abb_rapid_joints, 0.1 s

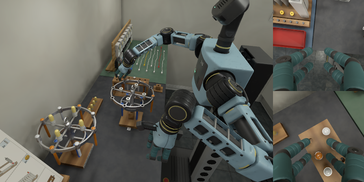R joints 85 43 -102 90 -120 72 -4, 587 -249 172, 36 -21 -91, -50 -87 0, 33, tips 19 -25 131, 19 24 131, -19 24 131, -19 -24 131. L joints 120 116 -93 132 -87 106 -68, 300 440 351, 20 1 -98, 10 -100 1, 23, tips 18 19 131, 19 -19 131, -19 -19 131, -19 20 131. Torso joints 750. Base. Camera 328 766 854, 10 -78 -61, -99 -17 4
T_ROB_R: MoveAbsJ [85.0,42.9,-101.5,90.1,-119.6,71.5,-4.4], vmax, fine, tool0;
T_ROB_R: g_MoveTo 32.6;
T_ROB_R: Set_thumb [18.6,-24.7,131.4];
T_ROB_R: Set_index [18.6,24.1,131.1];
T_ROB_R: Set_middle [-18.6,24.1,131.0];
T_ROB_R: Set_ring [-18.6,-24.2,130.7];
T_ROB_L: MoveAbsJ [119.6,116.2,-92.6,132.5,-87.2,105.6,-67.6], vmax, fine, tool0;
T_ROB_L: g_MoveTo 22.6;
T_ROB_L: Set_thumb [18.3,19.4,130.8];
T_ROB_L: Set_index [18.6,-19.4,130.5];
T_ROB_L: Set_middle [-18.6,-19.3,130.6];
T_ROB_L: Set_ring [-18.6,19.6,130.7];
Set_torso [749.8];
Set_base [0.0,0.0,0.0];

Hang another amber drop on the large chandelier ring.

T_ROB_R: MoveAbsJ [84.1,42.6,-101.9,89.5,-120.3,70.5,-4.0], vmax, fine, tool0;
T_ROB_R: Set_index [18.6,24.1,131.0];
T_ROB_R: Set_middle [-18.6,24.4,131.1];
T_ROB_R: Set_ring [-18.6,-23.6,130.2];
T_ROB_L: MoveAbsJ [119.5,116.4,-92.8,132.6,-87.4,105.4,-67.7], vmax, fine, tool0;
T_ROB_L: g_MoveTo 23.1;
T_ROB_L: Set_thumb [18.2,19.6,130.8];
T_ROB_L: Set_index [18.6,-19.3,130.6];
T_ROB_L: Set_middle [-18.6,-19.6,130.3];
T_ROB_L: Set_ring [-18.6,19.7,130.6];
Set_torso [751.3];
